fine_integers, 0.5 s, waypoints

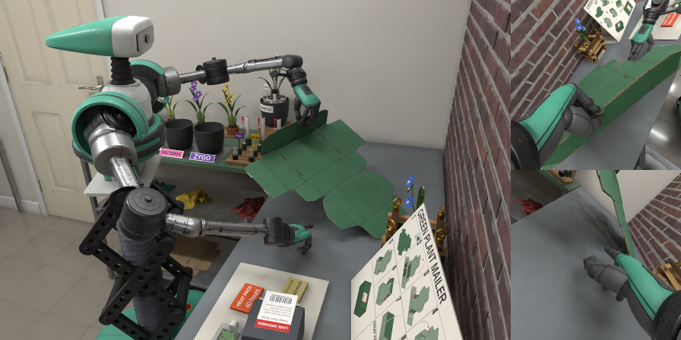R 515 -254 853, 12 17 -98, 53 82 21, 56, tips 53 78 89, 27 144 96, 5 153 102, -14 57 116, -16 30 73. L 582 140 1114, -13 4 -99, -60 79 11, 0, tips 16 -36 123, 21 -48 125, 4 -46 123, -13 -47 122, -28 -48 110. Base. Camera 410 -1271 1650, 0 89 -45, 100 -2 -4
51523,-25417,85264,8642,29304,3007,5599,5345,7778,8884,2700,14419,9640,466,15335,10209,-1380,5701,11566,-1560,3050,7326,58210,13951,111392,9667,-28737,-1184,0,1567,-3586,12312,2082,-4810,12492,429,-4623,12319,-1270,-4708,12206,-2806,-4845,10959,0,0,0

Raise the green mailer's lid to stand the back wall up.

51482,-25448,85191,8641,29300,3005,6377,6824,7043,9227,2685,14584,9429,466,15334,10212,-905,3289,9790,-1473,3284,6650,58249,13898,111404,9694,-28737,-1216,0,1895,-7184,10414,1730,-2321,11015,523,-3661,11723,-1270,-4703,12207,-2799,-4842,10960,25,22,3
